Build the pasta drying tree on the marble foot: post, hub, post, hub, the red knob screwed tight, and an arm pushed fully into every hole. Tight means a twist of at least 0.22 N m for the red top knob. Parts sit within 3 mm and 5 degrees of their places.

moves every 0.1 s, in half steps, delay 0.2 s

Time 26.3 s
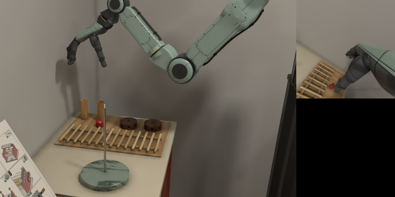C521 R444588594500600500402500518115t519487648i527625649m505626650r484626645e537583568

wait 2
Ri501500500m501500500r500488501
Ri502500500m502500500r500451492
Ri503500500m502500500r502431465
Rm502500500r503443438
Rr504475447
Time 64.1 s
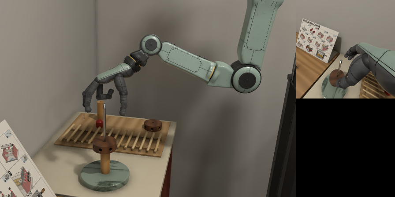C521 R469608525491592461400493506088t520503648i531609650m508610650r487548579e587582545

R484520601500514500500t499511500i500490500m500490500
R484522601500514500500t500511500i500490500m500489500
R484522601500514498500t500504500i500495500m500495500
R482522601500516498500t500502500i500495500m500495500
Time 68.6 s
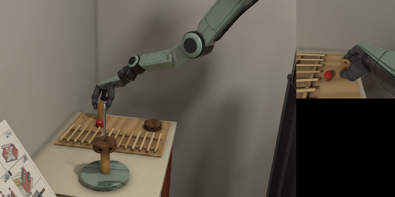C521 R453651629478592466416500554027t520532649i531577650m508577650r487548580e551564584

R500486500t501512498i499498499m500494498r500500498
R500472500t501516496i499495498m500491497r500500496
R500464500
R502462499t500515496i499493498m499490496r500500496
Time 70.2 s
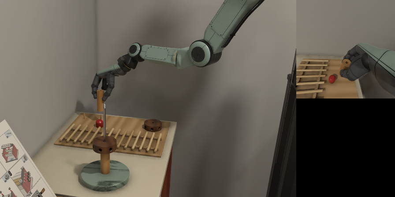C521 R453634622478592467416499554022t520535648i530575649m508577650r487552567e559572574

R508442416
R509442412500498498500i499491497
R511442410
R511442410499498498500
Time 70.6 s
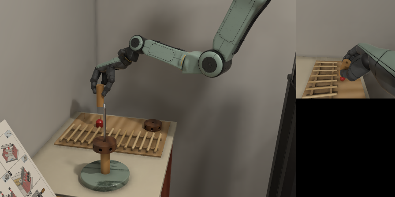C521 R455621604478592468416499555022t520535648i531575649m509577650r487552567e567577562

R513442411
R513444411499498498500
R513444411
R514446409500500498500
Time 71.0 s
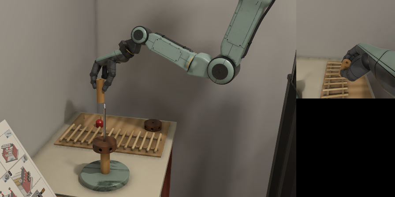C521 R458608584479593468416500554022t520535648i531575649m509577650r487552567e573580554

R516446407
R517448405
R517450405500500500500
R515454405
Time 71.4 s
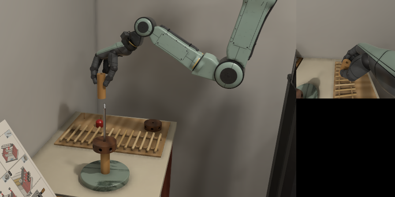C521 R462596564479593469417500555022t520535648i531575649m509577650r487552567e577581549

R515456405500498500500
R515458403502498500500
R516458401502500500500
R516462399
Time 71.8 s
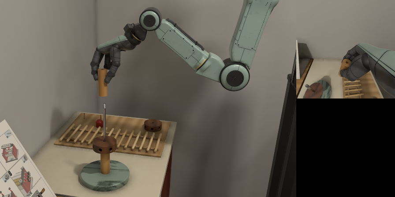C521 R466586544478593471417498555022t520535648i531575649m509577650r487552567e578581545

R516466399500500500500
R514476409
R510488422
R506506450
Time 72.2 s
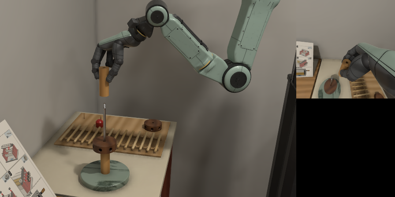C521 R469579522477593472417496556022t520535648i531575649m509577650r487552567e576581540

R500522482
R500522498t500522493
R501510502500500500500t499515496i499495499m499489496
hold
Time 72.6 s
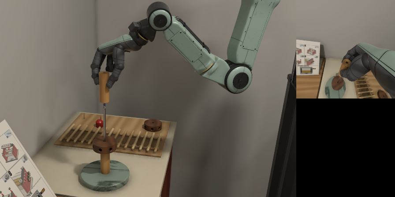C521 R470582516478593472417497556022t520535648i531575649m509577650r487552567e577581539

hold
R499504498
R496508499
R498510500
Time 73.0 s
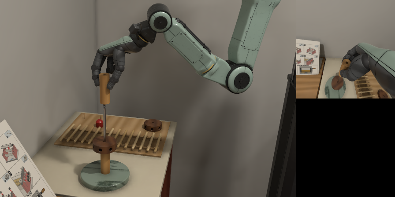C521 R470582516478593472417497556022t520534648i531575649m508577650r487552567e577581539

R500510500
R500510500
R500510500
hold
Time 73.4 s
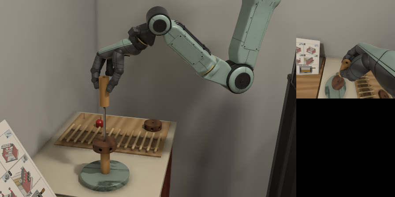C521 R470585516478593472417497556022t520534648i531575649m508577650r487552567e578581539

hold
hold
R500522500
R500546500
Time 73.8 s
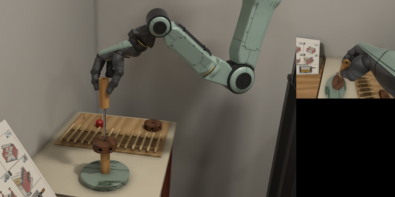C521 R469586516478593472417497556022t520534648i531575649m508577650r487552567e579581539

R502560500t500517495
R500566500501500502500t501520495i499493498m499487495
R500570500t500517495i499494498m499489495
R500568500t500520495i499493498m499487495
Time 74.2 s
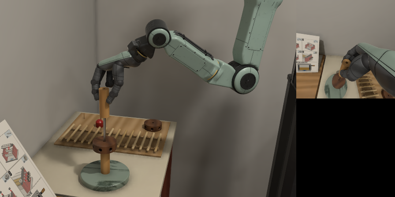C521 R469598516478594473417496556022t520535648i531575649m508577650r487552567e585582541

R500566500t500516496i499495499m500489496
R500562500t500517495i499495498
R500546500t500516496
R500528500
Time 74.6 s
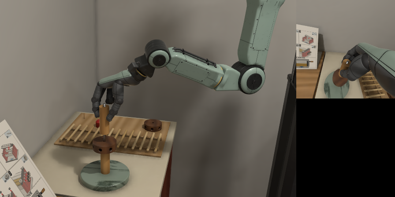C521 R470613516477594473417496556022t520535648i531574649m508577650r487552567e589582543

R500516500t500518495i499494498m499488495
R500514500t500516496i499495499m499489496
hold
Rt500517495
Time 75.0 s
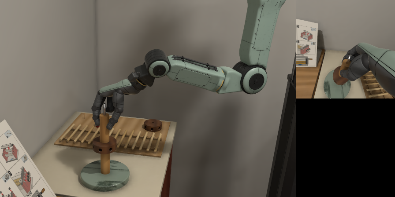C521 R470617516477594473417496556022t520535648i531574649m508577650r487552567e591582543

R500504500t501520494i499493498m500487495
Rt501522493i499492497m499486494
Rt501518495i499494498m499489496
Rt500506499i499498500m500496499
Rt500499500i500501500m501500500
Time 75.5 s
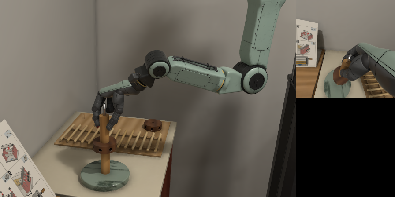C521 R469617516477593473417496556021t520535648i531574649m507577650r487552567e591582543

Rm500501500
Rt500499500i500501500m500501500
Ri500501500m500501500
Rt500497500i500504500m500503500
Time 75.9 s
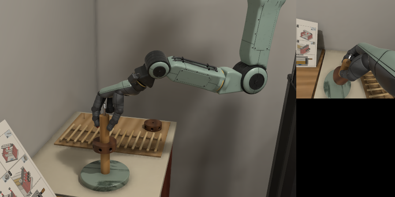C521 R469618516477593473417496556026t520533649i531576649m508578650r487552567e591583543

Rt499493499i500507500m500508499r500498503
Rt499491500i500510501m500510500r500497507
Ri500509500r500497508
Rm500503500r500499507
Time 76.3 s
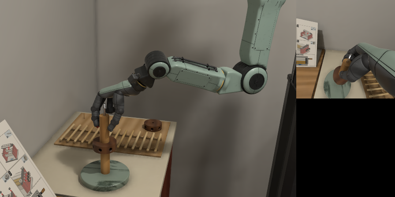C521 R470618516477593473417496556036t520528648i531582649m508584650r487551569e591583543

Ri500502500r500500505
Rr500500503
hold
Rr500500501
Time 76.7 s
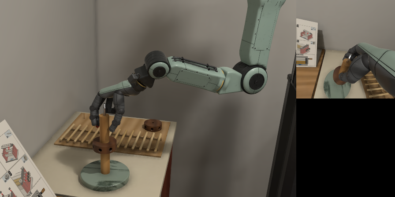C521 R470618516477593473417496556047t519523649i531589650m508589650r487549579e591582543

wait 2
R506480510t500497500i500504500m500504500
R513466522500498498500t500493500i500507500m500507500
R525484549503492497500t500490500i500510500m500509500
R533514576505488497500t500489500i500510500m500510500
R538528591503488497500t500489500i500511500m500511500
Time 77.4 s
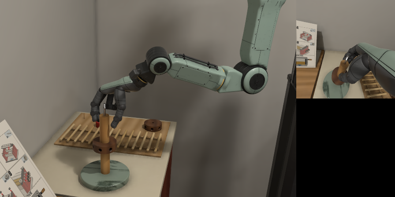C521 R471613519478594473416496555057t519518649i531594650m508594650r487549579e594583544

R539532594503488495500t501489500i500511500m500511500
R539536594505488495500t501489500i500510500m500511500
R538538591505488495500t500492500i500508500m500508500
R538540591505490495500
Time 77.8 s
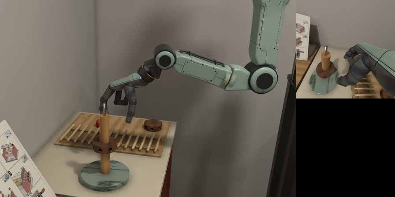C521 R480620539484595474411498546086t519504649i531609650m508608650r487549579e604582544

R538540591507490496500
R538538591507490496500
R540538592507490496500
R540538592507490498500
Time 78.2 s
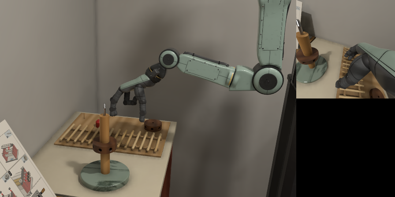C521 R488627557489596476408499539098t519498649i531615650m508614650r487549579e606582541

R538538591507490498500
R538538591507490498500
R540538592507490498500
R540540590507490498500
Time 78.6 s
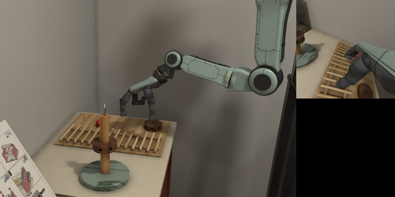C521 R496636577492597478405500532098t519498649i531615650m508614650r487549579e603582539

R540540590509490498500
R541542588509490498500
R538540583507490498500
R530536565505492497500
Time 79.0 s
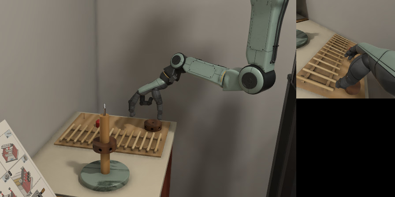C521 R507646600495598483403499523098t519498649i531615650m508615650r487549579e595583544

R520530544505494497500
R509516521
R502504507
R500500498502500499500
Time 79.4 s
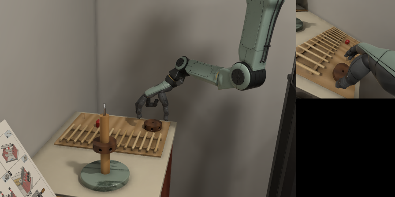C521 R512653612497599485402499518098t519498649i531615650m508615650r487549579e591582550

hold
R500502500
R500518500
R502536499500500498500
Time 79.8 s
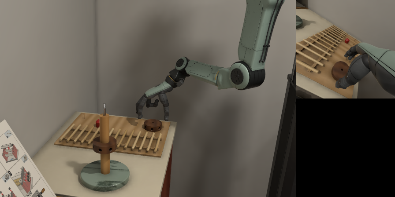C521 R513653613497599486402500517098t519498649i531615650m508615650r487549579e591582550

R502540499
R500534500
R500520500
hold
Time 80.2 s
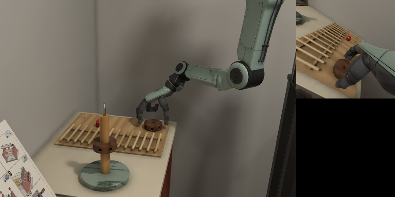C521 R513661613498599486401501517098t519498649i531615650m508615650r487549579e590582551

hold
hold
Rt500503500i500497500m500497500
Rt500505500i500496500m500495500
Ri500496500m500495500
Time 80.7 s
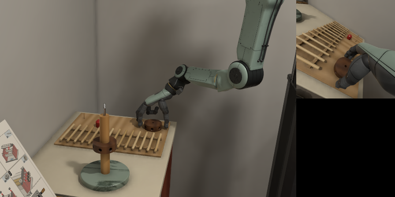C521 R513662613498599487402501517098t519498649i531615650m508614650r487549579e590582551

Rt500504500i500496500m500495500
Rt500504500i500496500m500495500
Rt500504500i500496500m500495500
Rt500504500i500495500m500495500
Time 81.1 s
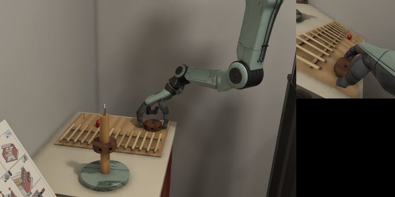C521 R513662613498599487402501517086t519504649i531609650m508608650r487549579e590582551

Rt500504500i500495500m500495500
Rt500504500i500495500m500495500
Rt500499500i500495500m500495500
Rt500504500i500498500m500498500
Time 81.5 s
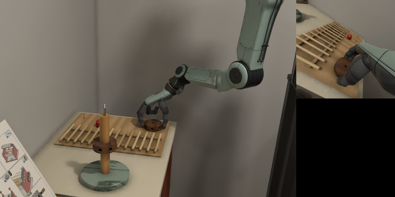C521 R513662613498599487402501517076t519508649i531604650m508602650r487549579e590582551

Rt501514500i499495500m500496499r500500497
Rt501524498i499492499m500493498
Rt501524498i499490500m500491498r500500496
R500492502t501524497i499487499m500488498r500500497
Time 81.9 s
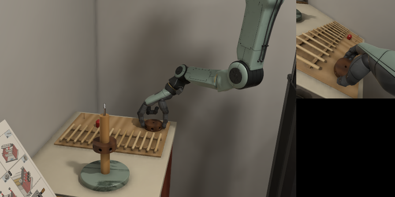C521 R513662613498599487402501517073t519509649i531602650m508600650r487549579e590582551

R500476500i499486499m500487498r500500497
R500466500r500500497
R500466498r500501497
R500476500t501525498r500501497
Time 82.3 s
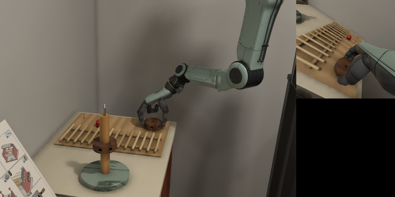C521 R513660613498599487402501517071t519511649i531602650m508599650r487549574e590582551

R500490500
Rr500501497
hold
hold
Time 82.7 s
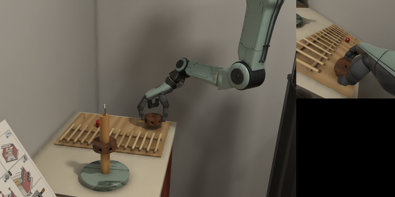C521 R513655613498599487402501517071t519511649i531601650m508599650r487550570e591582550

R495478488r500501499
R490454475500502500500
R482440457
R471432440500502500500
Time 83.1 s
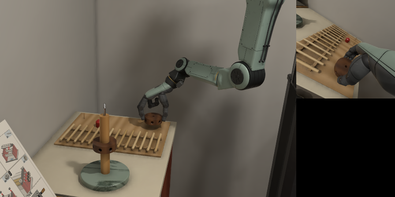C521 R512651611498599487402501518071t519511649i531601650m508599650r487551568e592582548

R468432428
R468434427498502500500
R468434427498502500500
R468436427498502500500
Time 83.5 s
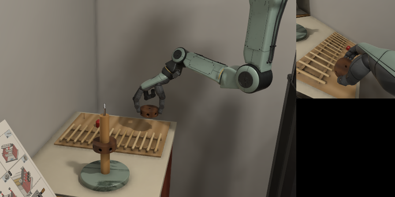C521 R506637598498599487402501519071t519511649i531601650m508599650r487552568e597583541

R469436425498502500500
R467438424498502500500
R467440422498502500500
R467440422498502500500
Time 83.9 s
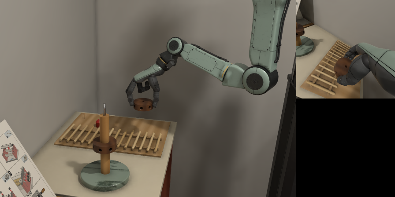C521 R499623581499599487402502521071t519511649i531601650m508599650r487552568e601582540

R465442422498502501500
R466444420498502501500
R464446417498502500500
R462448417498502500500
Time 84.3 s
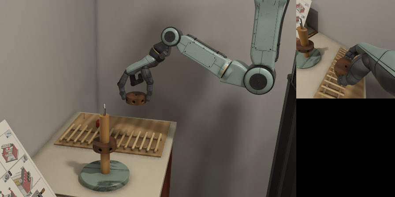C521 R493611566498599487403501523071t519511649i531601650m508599650r487552568e600582542

R462452417
R463454415498502501500
R459456412
R459460412500502500500t503525497
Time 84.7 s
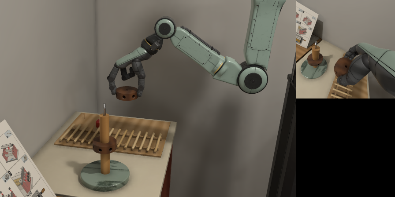C521 R484599545498599487403502525071t519511649i531601650m508599650r487552568e589582544

R457466412500502500500
R457474414
R463484423
R471498440498502501500
